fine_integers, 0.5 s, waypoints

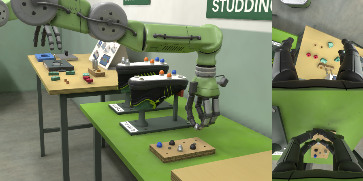R 582 -417 831, 0 1 -100, -21 -98 -1, 0, tips 18 -7 146, 18 6 146, -18 15 147, -18 -12 146. L 484 350 1006, 0 0 -100, 0 100 0, 126, tips 18 74 147, 18 -74 147, -18 -74 147, -18 74 147. Base. Camera -193 -936 1159, 67 70 -24, 73 -69 2
58227,-41665,83052,-31173,3360,-24,0,1844,-701,14581,1842,616,14566,-1842,1508,14664,-1842,-1230,14627,48404,34977,100565,58,-31388,-6,12610,1842,7401,14657,1842,-7406,14654,-1842,-7407,14654,-1842,7409,14653,0,0,0

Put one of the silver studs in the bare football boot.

57924,-37584,95727,-31379,-445,16,0,1844,-514,14496,1842,316,14428,-1842,1043,14431,-1842,-711,14453,48397,34995,100563,58,-31384,3,12610,1842,7400,14657,1842,-7409,14653,-1842,-7408,14653,-1842,7408,14653,4,6,-1
